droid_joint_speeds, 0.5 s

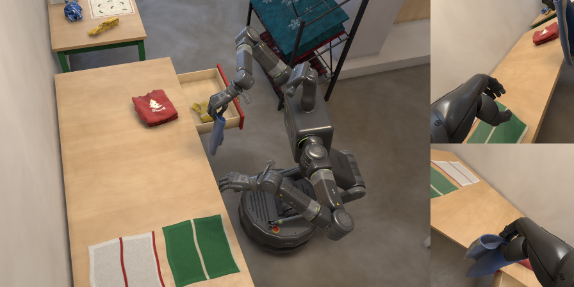R joints 138 31 -96 115 84 -74 73, 467 -23 1043, 10 2 -99, 96 26 10, 0, tips 17 43 122, 23 57 125, 4 54 124, -13 51 122, -28 52 110. L joints 102 95 -71 129 91 -53 14, 437 324 981, 28 -13 -95, -87 38 -31, 40, tips 14 -19 124, 21 -74 125, 4 -74 125, -12 -75 122, -28 -76 110. Torso joints 173. Base. Camera 659 1182 2383, -10 -61 -78, -99 9 6

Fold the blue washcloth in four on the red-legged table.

[0.00, 0.01, 0.00, 0.01, 0.00, 0.00, 0.00, 1.00, 0.000, 0.000, 0.000, 0.000, 0.000, 0.000, 0.000, 0.000, 0.000, 0.000, 0.000, 0.000, 0.000, 0.000, 0.000, 0.00, 0.00, 0.00, 0.00, 0.00, 0.00, 0.01, 0.58, 0.000, 0.000, 0.000, 0.000, 0.000, 0.000, 0.000, 0.000, 0.000, 0.000, 0.000, 0.000, 0.000, 0.000, 0.000, 0.000, 0.007, 0.081, 0.021]
